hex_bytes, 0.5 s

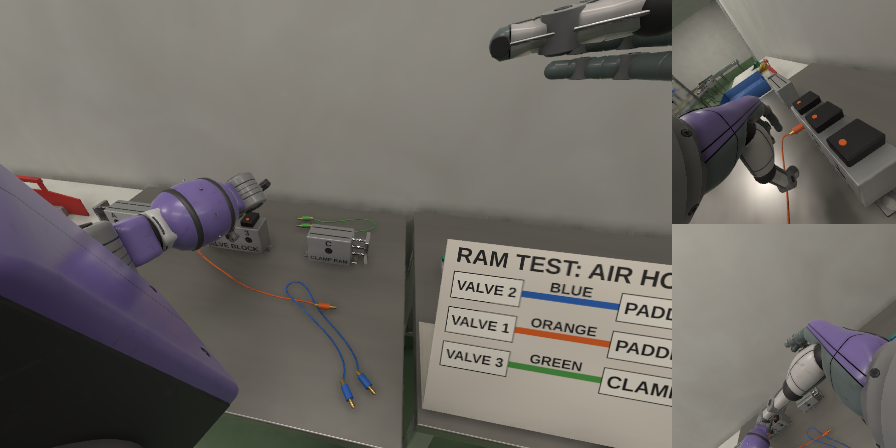R 129 18 215, -72 23 65, 67 1 74, 96, tips 15 -12 123, 21 106 124, 4 106 125, -13 107 122. L -305 489 592, -14 98 15, 93 18 -32, 41, tips 15 -8 118, 15 -86 119, 6 -43 74, -10 -40 66. Base. Head 41 38. Camera 591, 0 61 79, 100 0 0

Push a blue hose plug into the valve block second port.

8008008008008008000008008008008008008008008008008008008007DEC016D2623685BBE915800800800800800800800800800800800800800800800800800
